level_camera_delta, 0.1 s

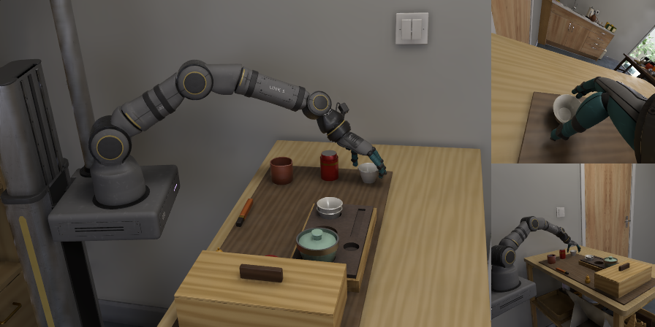R 260 721 1463, 25 94 23, 66 0 -75, 77, tips 13 -5 104, 18 84 105, 3 84 105. Base. Camera 767, -4 42 91, 100 8 0

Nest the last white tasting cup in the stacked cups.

R500500500500500500494t500505500i500496500m500496500 B500500500
